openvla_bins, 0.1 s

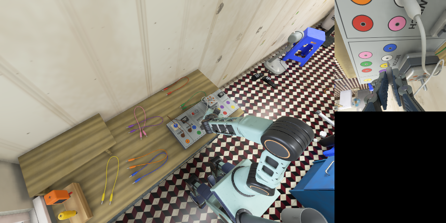R 319 -5 991, 39 -26 88, -84 -50 23, 11. Base. Camera 952, 4 -47 -88

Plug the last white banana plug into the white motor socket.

128 128 129 128 128 128 0 128 128 128
